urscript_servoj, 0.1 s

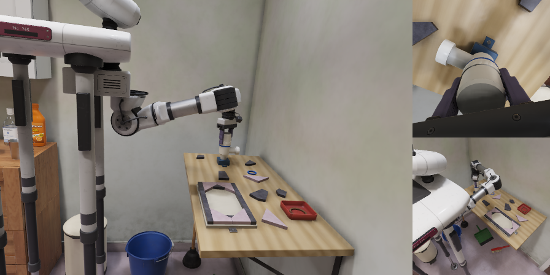R joints 22 108 -95 94 -72 84 129, 723 231 124, 0 0 -100, -85 -53 0, 57. Torso joints 662. Base. Camera 233 -1011 463, 29 93 -24, 96 -27 9
servoj([0.3841, 1.8889, -1.6514, 1.6418, -1.2576, 1.4735, 2.2471])
rq_move(123)
set_torso([0.662])
set_base([0.000, 0.000, 0.0000])

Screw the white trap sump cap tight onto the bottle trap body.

servoj([0.3844, 1.8879, -1.6502, 1.6424, -1.2591, 1.4746, 2.2324])
rq_move(39)
set_base([0.000, 0.000, 0.0001])
